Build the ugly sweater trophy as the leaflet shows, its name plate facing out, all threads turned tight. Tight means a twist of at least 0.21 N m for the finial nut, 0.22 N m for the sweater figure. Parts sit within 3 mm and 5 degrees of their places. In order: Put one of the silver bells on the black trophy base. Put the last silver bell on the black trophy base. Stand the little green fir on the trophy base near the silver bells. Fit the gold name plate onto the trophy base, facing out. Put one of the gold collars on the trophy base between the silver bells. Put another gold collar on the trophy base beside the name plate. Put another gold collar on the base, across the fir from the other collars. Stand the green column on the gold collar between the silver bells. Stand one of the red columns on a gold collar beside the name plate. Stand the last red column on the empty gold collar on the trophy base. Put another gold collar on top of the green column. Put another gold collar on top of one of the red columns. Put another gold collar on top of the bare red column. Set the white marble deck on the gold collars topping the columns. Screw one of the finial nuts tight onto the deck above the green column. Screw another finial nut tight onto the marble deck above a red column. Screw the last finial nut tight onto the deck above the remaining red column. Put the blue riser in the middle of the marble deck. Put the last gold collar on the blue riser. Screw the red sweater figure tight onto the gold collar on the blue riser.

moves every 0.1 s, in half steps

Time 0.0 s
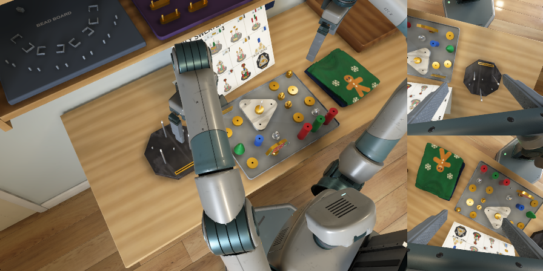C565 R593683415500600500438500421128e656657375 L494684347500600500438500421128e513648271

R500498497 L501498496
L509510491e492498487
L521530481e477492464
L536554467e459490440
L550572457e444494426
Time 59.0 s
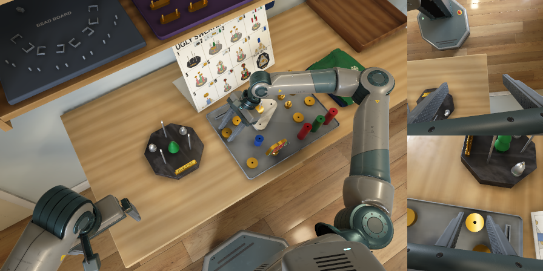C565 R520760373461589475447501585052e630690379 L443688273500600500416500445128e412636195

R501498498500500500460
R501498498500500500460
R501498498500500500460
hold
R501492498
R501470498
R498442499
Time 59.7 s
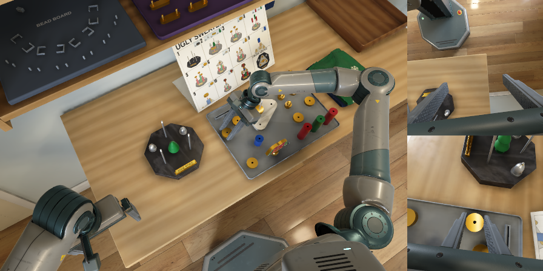C565 R520759373461589475447501585040e630690379 L443688273500600500416500445128e412636195

R482414497
R462400495
R433402492e430452512
R409414490e408450513
R396422488
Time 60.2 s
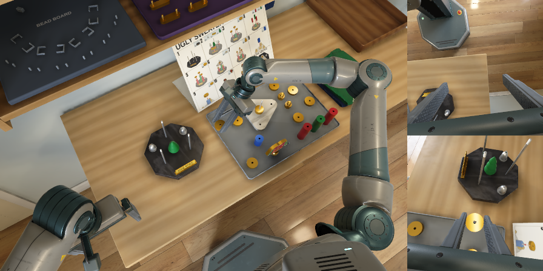C565 R510740373461589475447501585040e621681380 L443687273500600500416500445128e412636195

R390426489
R389426488
R389426488
R389430488
R388436489
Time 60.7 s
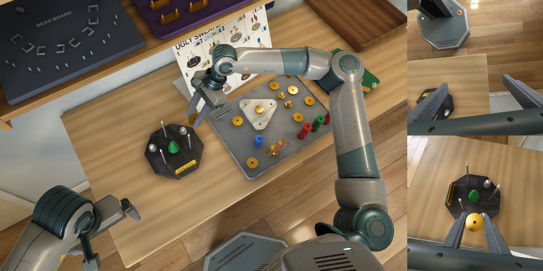C565 R487725371462589475447501585040e597672381 L443688273500600500416500445128e412636195

R384452487e382474480
R384472487e380482476
R399494490e396496478
R420506492e418506481
R455510495e451510490
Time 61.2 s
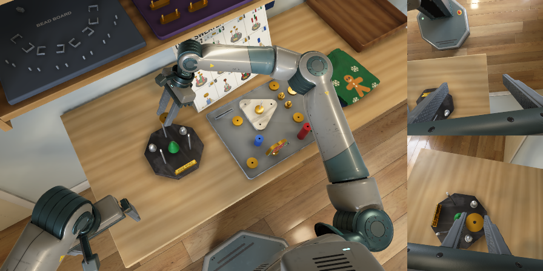C565 R463719368462589475447501585040e574669376 L443688273500600500416500445128e412636195

Re476506495
R497500500
R503498500499500502500
hold
hold
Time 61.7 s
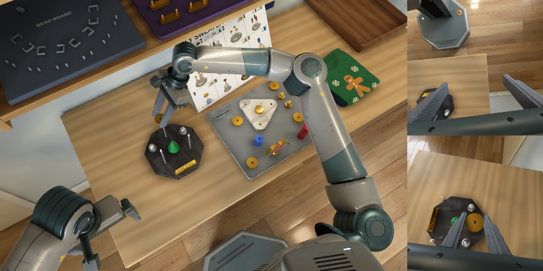C565 R461720368461589475447501585040e571669376 L443688273500600500416500445128e412636195

R503504500
R503508500
R503514500
R503514500
R503514500
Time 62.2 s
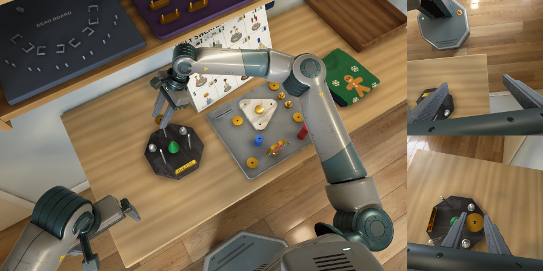C565 R461722368461589475447501585040e571670376 L443688273500600500416500445128e412636195

R504516498
R503516500
R503514500
hold
hold
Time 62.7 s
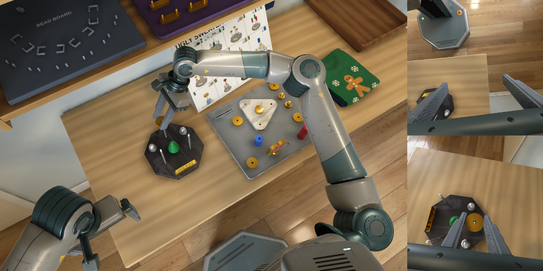C565 R461725368461588475447501585040e572672377 L443688273500600500416500445128e412636195

hold
hold
R504504498
R504500498
R506500499
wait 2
R504498498
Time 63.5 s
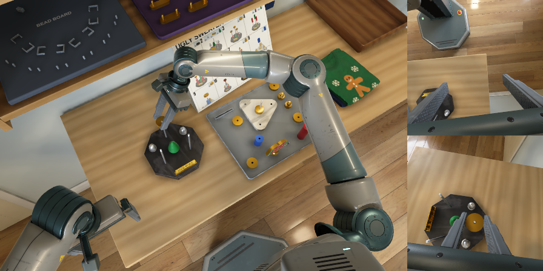C565 R461725368461589475447501585040e572672377 L443688273500600500416500445128e412636195

R502500497
R501502498
hold
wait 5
R506498499
hold
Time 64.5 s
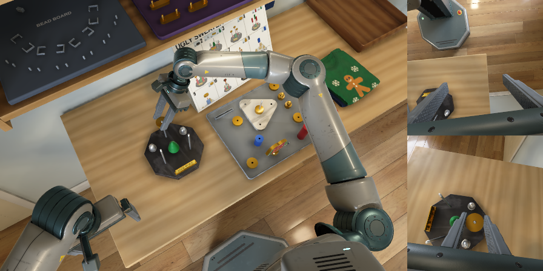C565 R461726368461589475447501585040e572672377 L443688273500600500416500445128e412636195

hold
hold
R503522500
R503550500
R503576500
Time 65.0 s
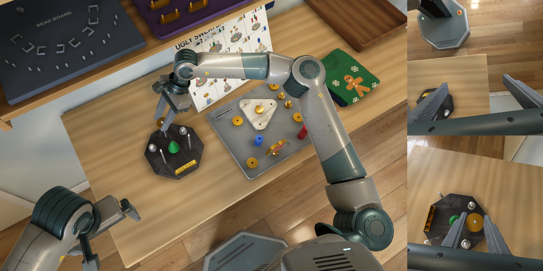C565 R461729368461589475447501585040e572674377 L443688273500600500416500445128e412636195

R503588500
R504592498
R503590500e497546505
R503576500
R503560500
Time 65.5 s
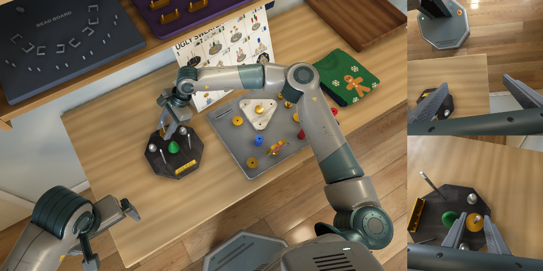C565 R461748368461588475447501585040e573684379 L443688273500600500416500445128e412636195

R501544498
R501530498
R502518497
R503506500
hold
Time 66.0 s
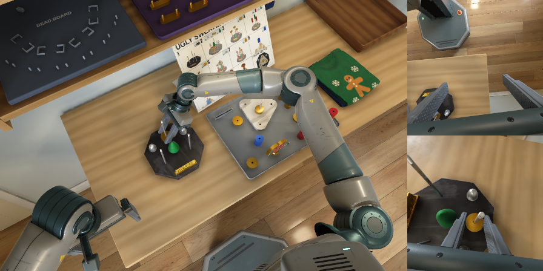C565 R461755368461589475447501585040e572687379 L443688273500600500416500445128e412636195

hold
R503500500500500500510
hold
hold
hold
R508484503500504500500
